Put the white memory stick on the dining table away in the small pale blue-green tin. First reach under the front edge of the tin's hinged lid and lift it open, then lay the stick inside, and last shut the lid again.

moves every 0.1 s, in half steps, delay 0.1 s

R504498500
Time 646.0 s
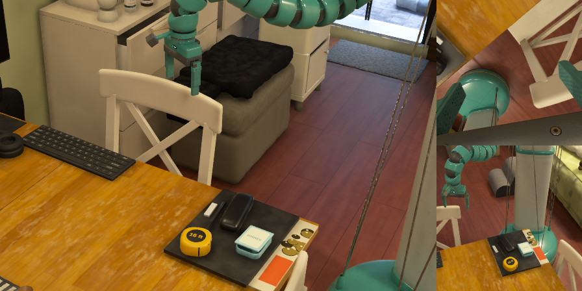C533 R484722663500600500442500581110e538664668

R504498498
R504500494
R505504486500498500500
R505510476500496500500
R506516466500496500500e499514482
R506520458500494500500e501518476
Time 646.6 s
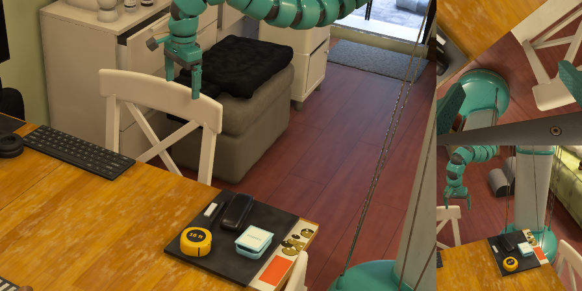C533 R484724659500600500440500580110e538665666

R509526450498494502500e504524470
R511530443498492502500e506522472
R514534437498490500500e508526468
R516536431500490500500e506528462
R518538425500490502500e510528459
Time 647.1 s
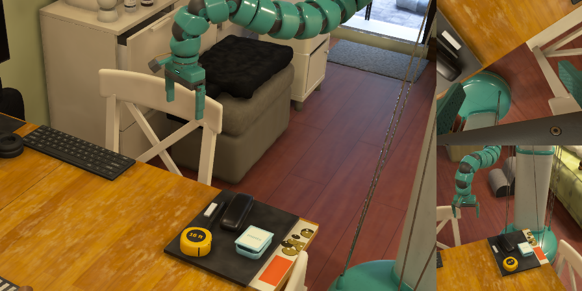C533 R486733643501600499434501575110e539672657

R525542419498490502500e515530457
R529542418498490502500e517534453
R533544418498488502500e519534455
R537546418498488502500e521532457
R539544416498488502500e525532455
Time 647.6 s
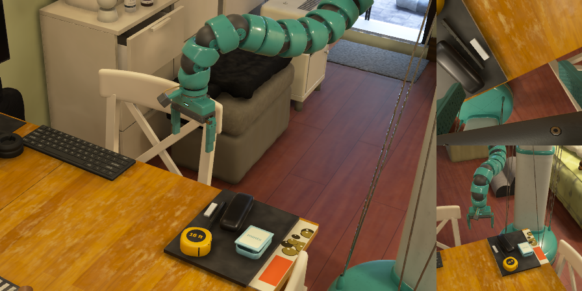C533 R494745622500600498427502568110e544680645

R543544418498490502500e527534455
R547544421498490502500e527532457
R549542423498490502500e530534458
R546538425496490504500e530530462
R546536431496490504500e530528466
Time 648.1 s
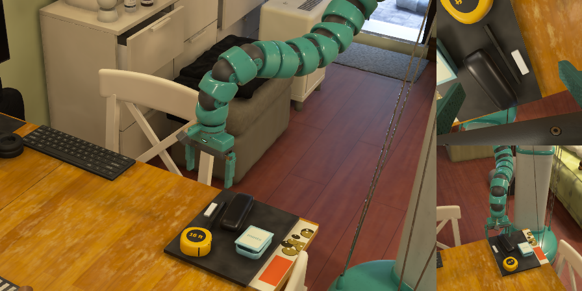C533 R505757601499600496421502561110e552688634

R550536437498490504500e534524468
R548532441498490504500e532526468
R545528445498492504500
R543524448496492504500
R541522456496494502500e525520479
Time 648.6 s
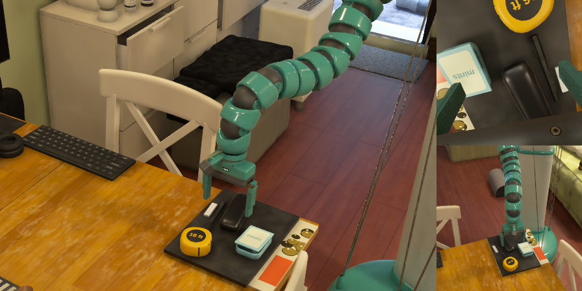C533 R517766585497600494416501554110e560694626

R538520462498494502500
R532516464498494504500
R530514470
R525510475498496502500
R521508481e515512491
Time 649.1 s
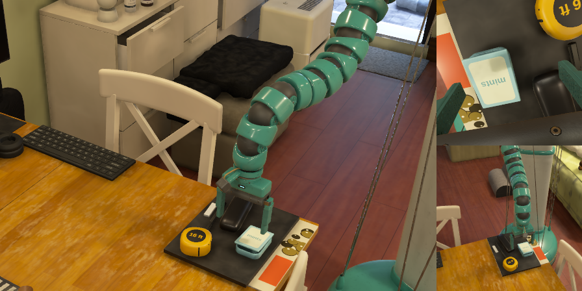C533 R524770577495600492414500550110e565696622

R517506487498498502500e508516494
R511500489
hold
R504498498
R502498500
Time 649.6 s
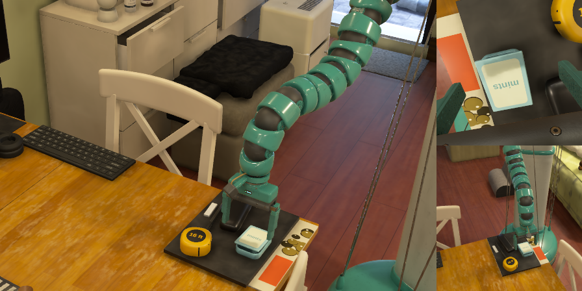C533 R527771574495599491413500549110e567698621

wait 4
R504498500
hold
hold
R502498500
hold
hold
R504500500500498500500
R506504500502498500500
R508512498502498500500
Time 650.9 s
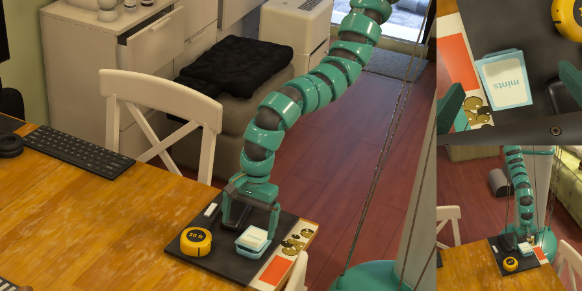C533 R527771575495599491413500549110e567699621

R510518497502496500500
R514522499504496498500
R514524499504496498500
R510522499e498510494
R506516496502498500500e498508494
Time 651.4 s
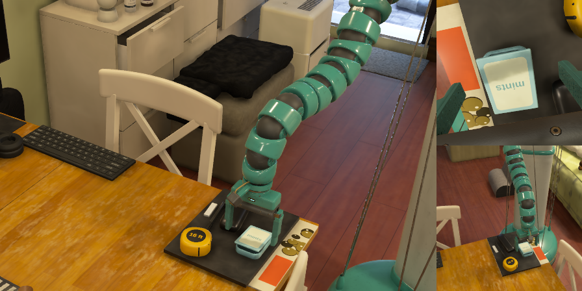C533 R529777574497600494411500546110e567700619

R502508494
R500506494
R498500494498502502500
R498496492496504502500e500490494
R497492490496504502500e499482490
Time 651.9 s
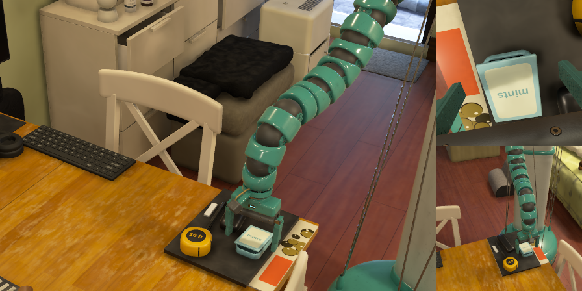C533 R529780573496600494411500546110e566700618

R491482485496504502500e497472488
R493480488496504502500e498480492
R500494496498502502500e502494496
Re502498496
R502498502
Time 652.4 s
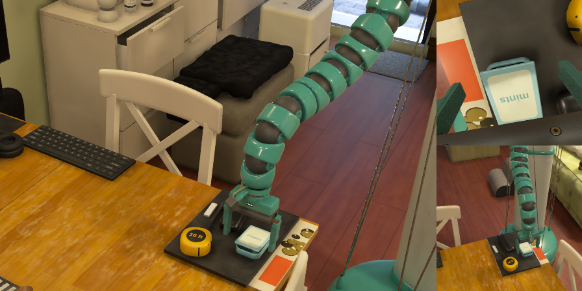C533 R528778571495599491413500549110e566696617

R502498502
hold
hold
R502504500
R502510500
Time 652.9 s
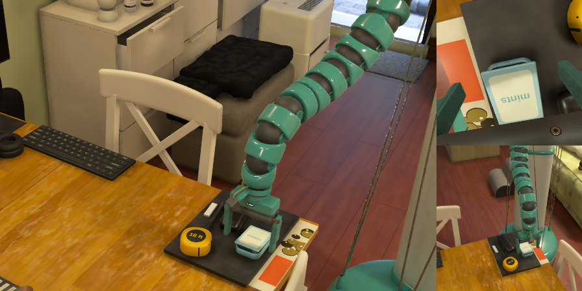C533 R528778571495599491413500549110e566696617

R504514500
R502516500
R502510498
hold
R504498500500500500460
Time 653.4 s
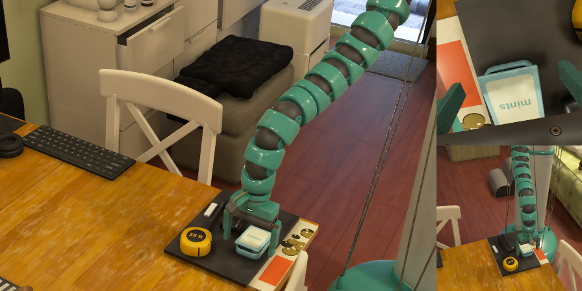C533 R528781571495599491413500549110e566696615

R502498500500500500460
R502498500500500500460
R502498500500500500460
R502498500500500500479
hold
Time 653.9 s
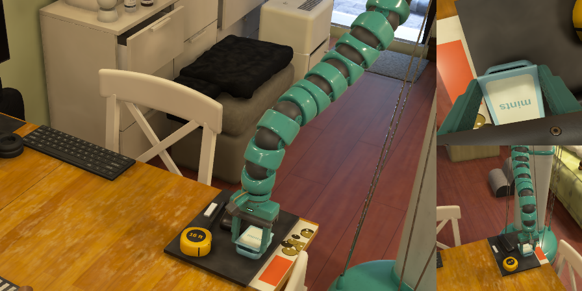C533 R528781571495599491413500549065e566696615

hold
hold
R502492500492502506500
R500484502481502511500
R502480506473500514500
R502476504471498516500e515548595
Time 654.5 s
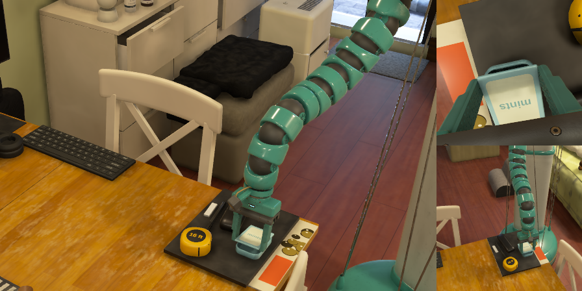C533 R528779572489597480413500550065e569705627

R506476504469498518500e515540595
R506474504467500518500e517538595
R510476509467500518500
R509476511465500518500
R509476511465500518500
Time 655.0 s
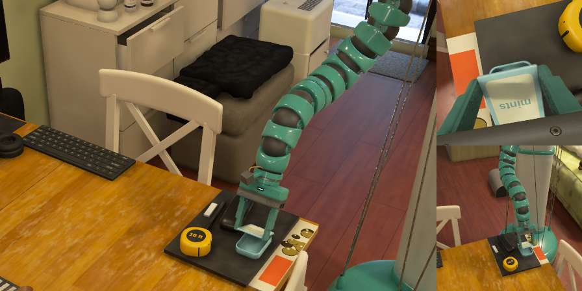C533 R529773574474585454413500549065e574715651

R507476510467500518500
R509480513467500520500
R509480515467498520500
R511482517465498520500
R511480515465500518500
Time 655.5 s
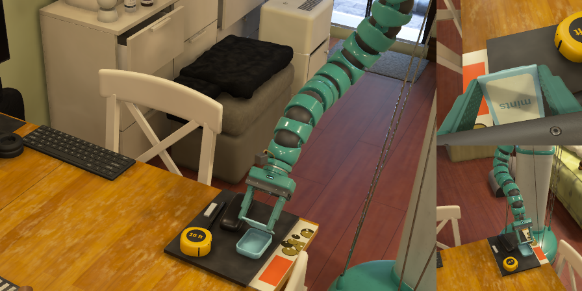C533 R531768577462563432413500549065e582723669

R513484517467500518500
R513484517467500520500
R513488519467500520500
R513486519467500520500
R511490519471500516500
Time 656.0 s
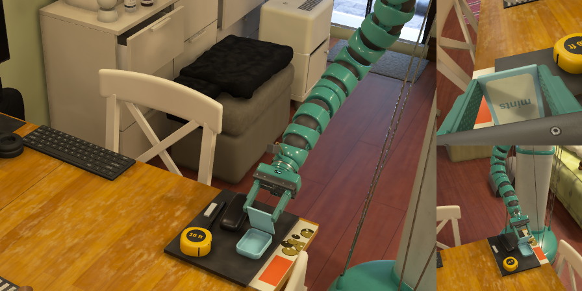C533 R534764582454534418413500549065e590730682

R511494517477500513500
R510494509485500509500
hold
R502498500
hold
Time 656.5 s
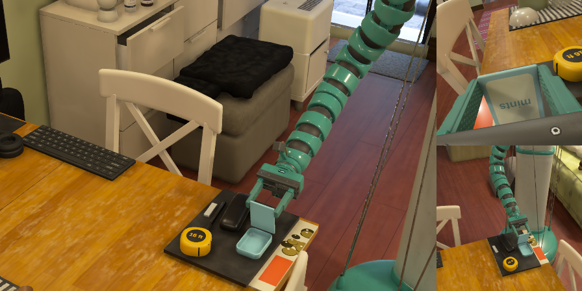C533 R535764584452521415413500549065e592732685

R502500500
hold
R502500498
hold
R504500498
hold
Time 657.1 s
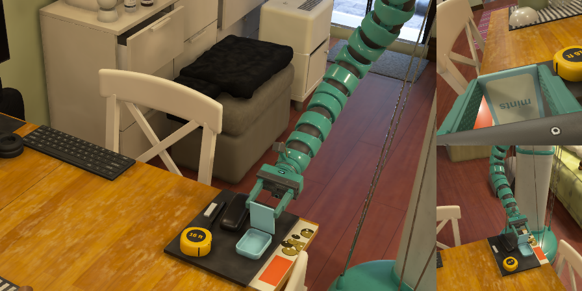C533 R535764584452522415413500549065e592732685

hold
hold
R502498500500500500511
hold
hold
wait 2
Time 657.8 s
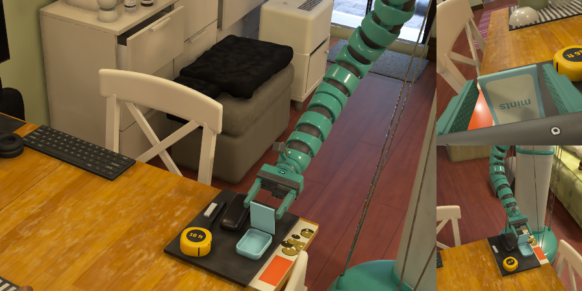C533 R535764584452522415413500549076e592732685

hold
R504496502504500498500
R509488513514498493500
R513478523523498489500
R514474531529496486500
R502478534533496484500
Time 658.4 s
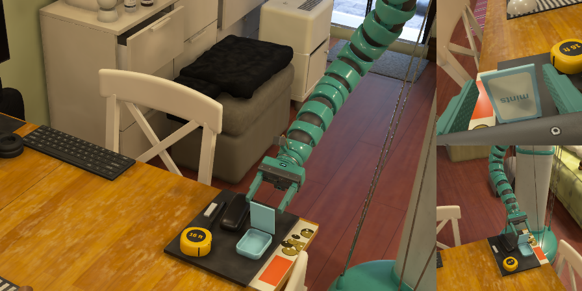C533 R537761588455537418412500548076e592728689

R484492535537496482500
R466504534537496482500
R456508532535496482500
R452508531535496484500
R452510531537496484500
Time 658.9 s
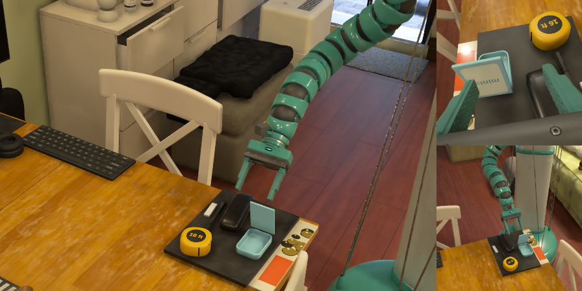C533 R528761597466567434410499544076e575714689

R450514533537496484500
R448514531537498482500
R448518529537498482460
R446522527537496484460
R448526525535496484460
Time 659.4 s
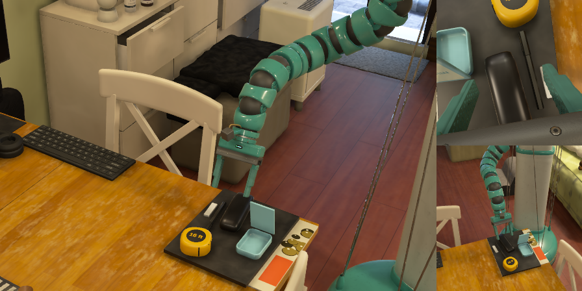C533 R513767605481589458409499541076e560705676

R450530525535498486500
R453528523533500486460
R457524520529500488478e466472400
R469520516525498491500e471474408
R486512507516498497500e485484441
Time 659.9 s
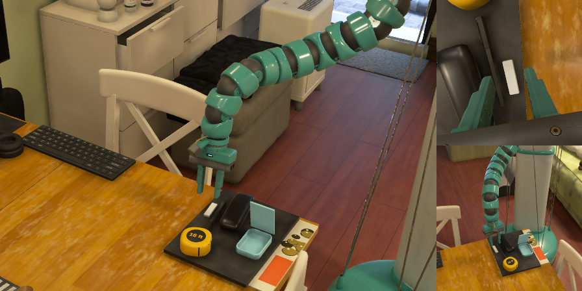C533 R501774611494598482408502539028e551698653

hold
hold
hold
R502498500500500500500
R502498500
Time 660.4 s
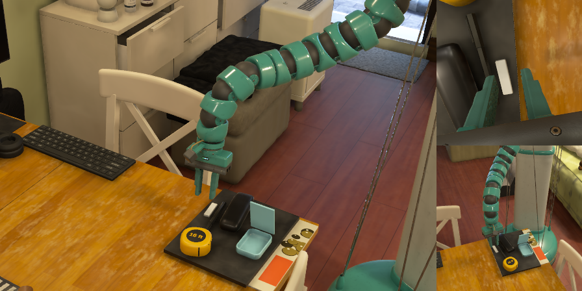C533 R501774611494599485408500538028e550697650

hold
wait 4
R502496500
hold
hold
R502500498
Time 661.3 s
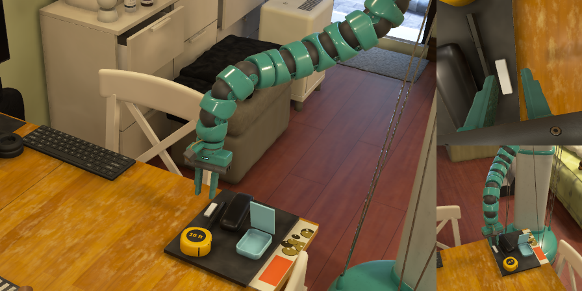C533 R501774611494599485408500538028e550697650

R497512488
R491526475500502500500
R490536467e488484435
R492538463502502502500e482482433
R496530474e481478449
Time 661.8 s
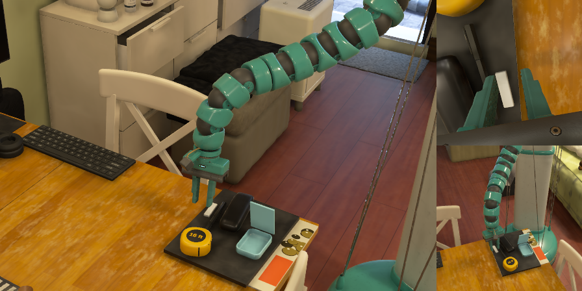C533 R499781607495599485408501540028e547694638

R499520486e480478467
R502518498e483488483
R506512496502500500500e487492489
R512508499504500498500e489486487
R516500501506500498500e491478479
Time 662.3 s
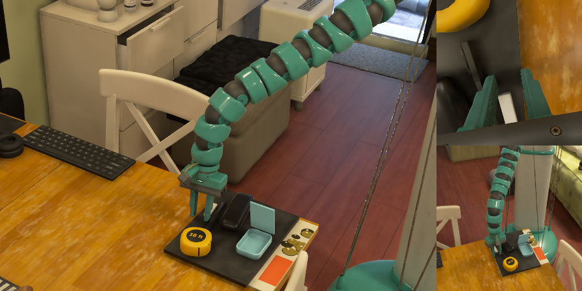C533 R498787604494599487408500540028e543690632

R520498509506500498500
R517496519506500498500
R518500529506500496500
R514498529506500496500
R509496517
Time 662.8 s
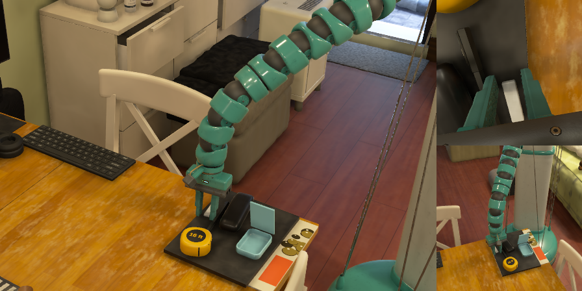C533 R502787608497600492408500540028e542684629

hold
R502498500502500500500
R502498500502500500481
hold
hold
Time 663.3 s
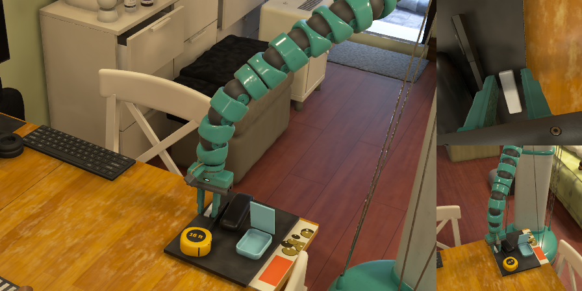C533 R503787609497600494408500540028e542684628

hold
hold
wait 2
R502498500
R502498500500500500505
hold
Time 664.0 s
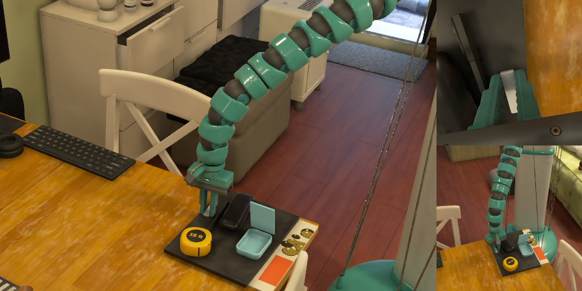C533 R503787609497600494408500540015e542684629

hold
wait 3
R502476500
R502452498
R507436484500502502500
R514436467
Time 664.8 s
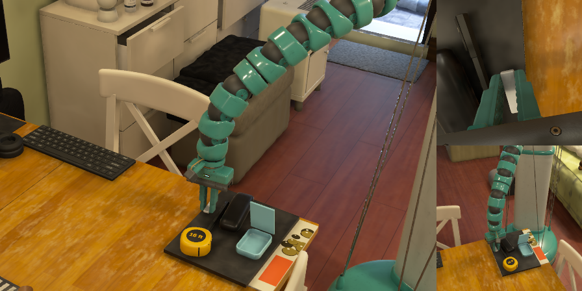C533 R503781609497600493408500540015e541673625

R528458435502504500500
R535482408502508500500
R544498398500508500500
R548502405500506500500
R540502424498506500500
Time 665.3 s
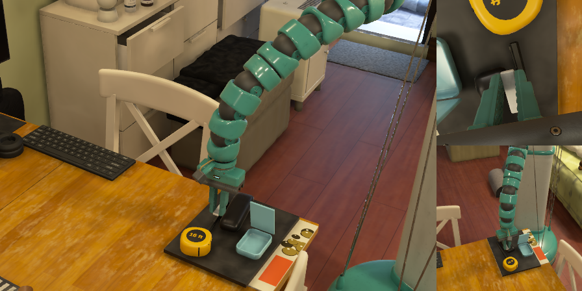C533 R511775589497600495411500545015e550672612

R537502450498504500500
R521502475
hold
hold
hold
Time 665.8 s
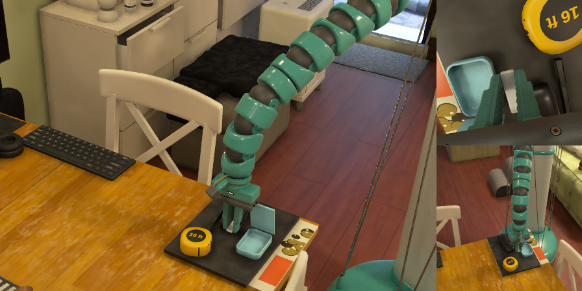C533 R517775580497600494412500547015e554674608

hold
hold
R521502491
R539508480
R554512471502502500500
R556514471
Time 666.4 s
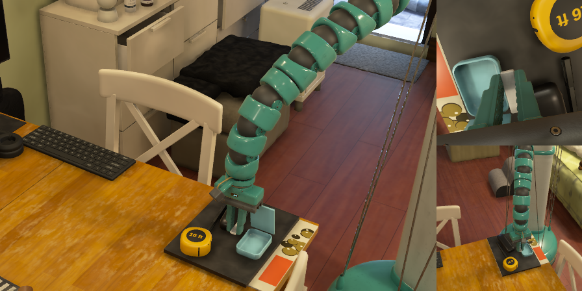C533 R522777577497600494412500547015e557674605

R543520478
R523526489
R508530496
R504528498
R502518498e511546521
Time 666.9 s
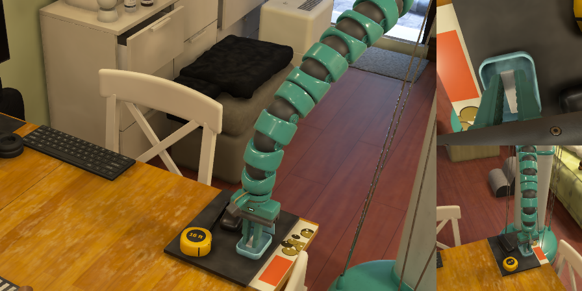C533 R529783573497600495412500548015e562683605

R504514502498500500510e509540521
R502506498498500500509e501524514
Re497512510
hold
hold
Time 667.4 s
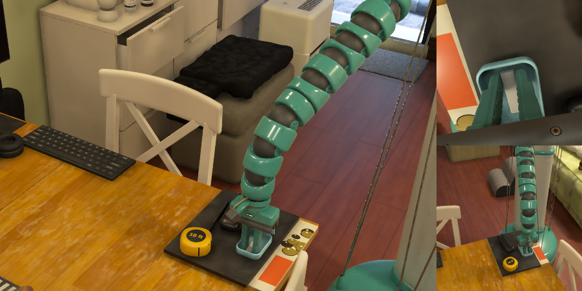C533 R529786573497600494412500548024e563688608

hold
hold
hold
R502476502
R502452502502500502500
R504430500502500500500
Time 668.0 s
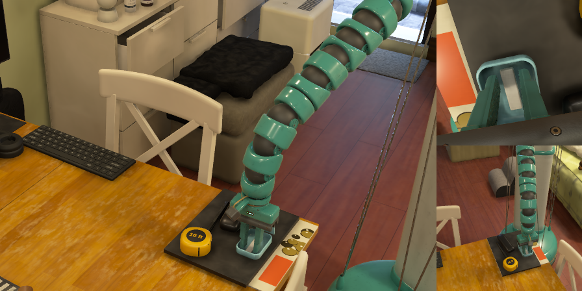C533 R529782573496600494412500548024e563680604

R506420504504500498500
R506404508508500496500
R509394513512500493500
R517410525514502493500
R522438539512502495500e508442506
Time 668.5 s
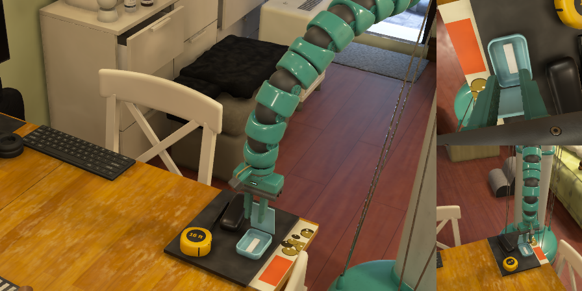C533 R531759577500600501412500548024e561654600

R527470552510500495500
R527494550508500496500e513488517
R522514537e512512509
R513522517e506522500
R504522502e502522496
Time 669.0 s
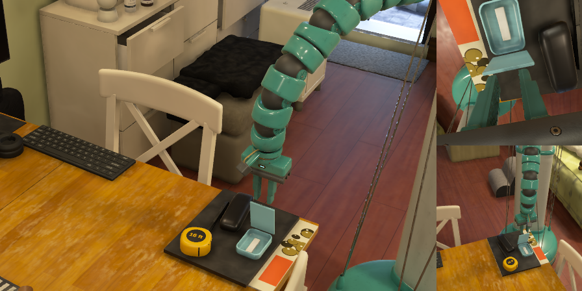C533 R536758586503600506412500548024e564651603

R496518492
R491512483496500502500
R489510475494500504500
R482514467492500506500
R476520459490500505500
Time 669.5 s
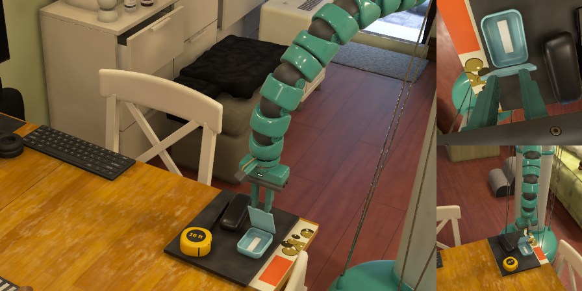C533 R534762581501600503412500548024e563656601

R476528457488500507500
R480536459488500507500
R486544465486500507500
R486548473486500507500
R491546481488500507500
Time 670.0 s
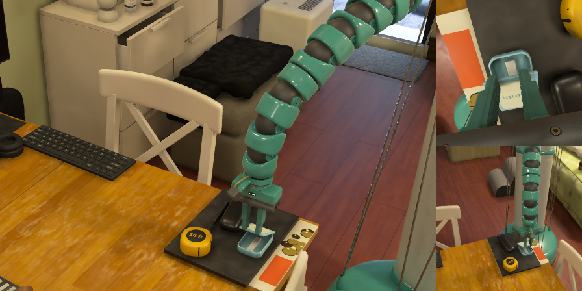C533 R528773571496600492412500548024e562669601

R497544490490500507500
R498532494492500506500
R500524496494500504500
R498520500
R500520502
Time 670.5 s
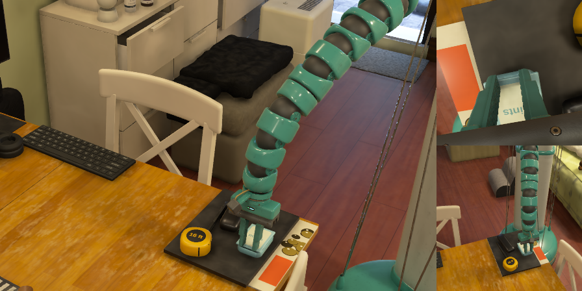C533 R528781570492599486412500548024e563677603

R500526502
R500532502e511548521
Re509540517
R502528504
hold
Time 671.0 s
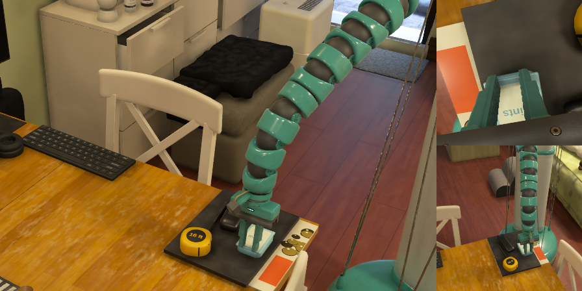C533 R528781570492599486412500548024e564680605

hold
R500508504
R500488504
R502460506502500500500
R506430508504500498540
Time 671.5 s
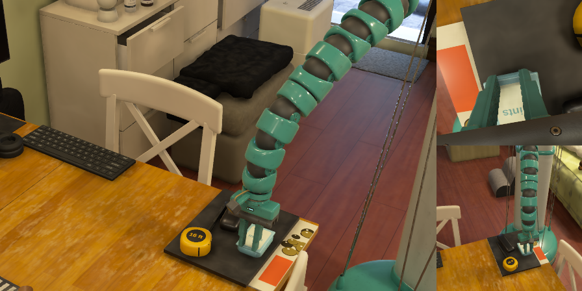C533 R527778570492599487412500548024e563674603

R515412515510500493540
R515406519517500491540e505422488
R513420517517500491540
R509446515512500495540
R506470508508500496540
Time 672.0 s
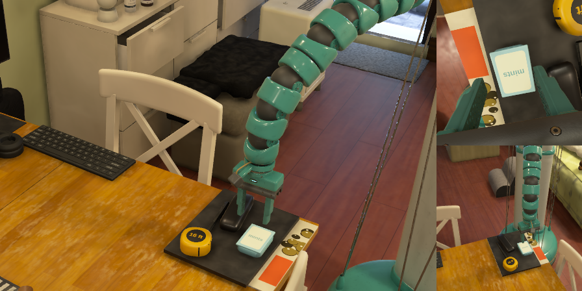C533 R529759574498600496412500548064e563655600

R504488502504500498540
R504498502502500500540
R504498502500500500538
hold
R502498500
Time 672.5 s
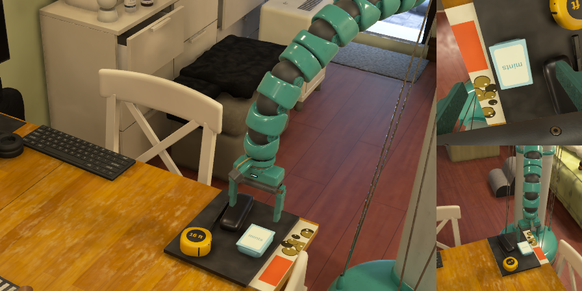C533 R530757574499600498412500548104e563654600

hold
hold
hold
hold
hold
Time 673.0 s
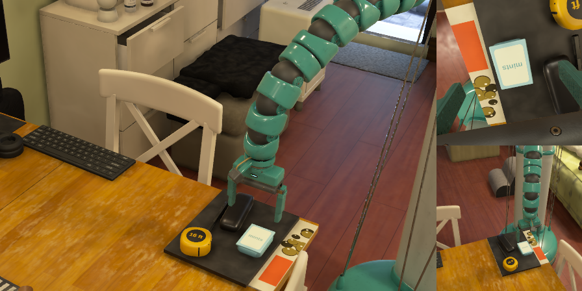C533 R530757574499600498412500548110e563654600

hold
hold
hold
hold
hold
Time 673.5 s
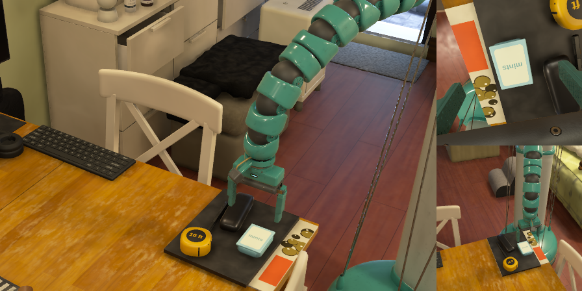C533 R530757574499600498412500548110e563654600

done
